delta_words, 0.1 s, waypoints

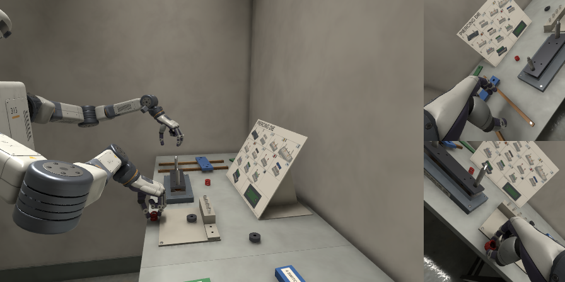R -184 404 765, 4 100 1, 94 -4 33, 9, tips 15 29 125, 16 63 127, 6 43 74, -10 40 66, -21 39 59. L -200 285 1236, 0 100 0, -98 0 18, 65, tips 15 -7 125, 24 -86 126, 7 -87 126, -10 -40 66, -22 -39 59. Base. Camera 1209, 0 22 98, 100 0 0

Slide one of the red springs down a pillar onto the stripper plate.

R right 0 tipaway 0 close 9t501511497i501488496m500500497r500500497l500500498 L right 0 tipaway 0 open 1t500500500i500501499m500500500r500500500l500500499 B500500500
